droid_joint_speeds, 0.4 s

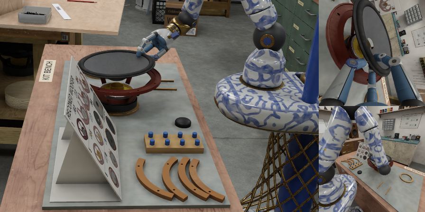R joints 25 28 -17 133 96 71 -98, 494 -73 176, 72 56 -41, 69 -56 45, 0, tips 0 -4 146, 9 6 146, -6 4 146. Torso joints 579. Base. Camera 660 1609 796, -13 -89 -43, -99 11 7

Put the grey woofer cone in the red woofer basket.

[-0.03, 0.01, -0.01, 0.00, 0.02, -0.08, -0.08, 0.85, 0.000, 0.000, 0.000, 0.000, 0.000, 0.000, 0.000, 0.000, 0.000, 0.000, 0.000, 0.000, 0.000]
